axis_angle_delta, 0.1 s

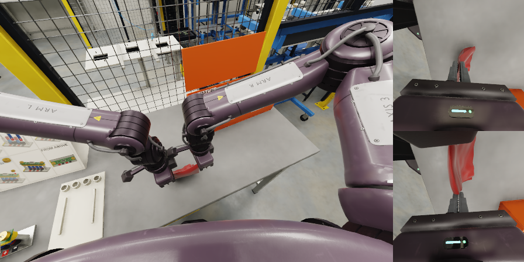R 368 -45 104, 1 -4 -100, 95 31 0, 2. L 331 69 103, 5 -15 -99, 95 30 0, 6. Base. Head -6 53. Camera 130 -7 628, 60 -6 -80, -10 -100 0

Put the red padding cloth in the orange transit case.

right position: 0.5 0.0 1.7; rotation: 0.99 0.16 0.04 0.5; gripper: 0.0
left position: 0.5 0.0 1.7; rotation: 0.71 0.70 0.00 0.7; gripper: 0.7
base: 0.0 0.0 0.0
